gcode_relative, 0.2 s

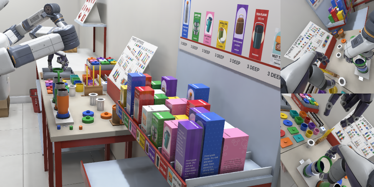R 372 210 1054, 0 -1 -100, 93 37 0, 54, tips 15 12 124, 24 80 125, 6 81 125, -10 43 56, -22 42 51. L 433 310 1163, 0 0 -100, -76 65 0, 58, tips 15 -10 125, 24 -83 125, 6 -83 126, -10 -40 66, -21 -39 60. Base. Camera 228 -1577 1471, 32 90 -29, 95 -32 5

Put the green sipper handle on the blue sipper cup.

T1 G91 G1 X0.3 Y0.5 Z-17.4 A0.0 B0.0 C0.0 S38.6
T2 G91 G1 X0.0 Y0.0 Z0.0 A0.0 B0.0 C0.0 S57.6
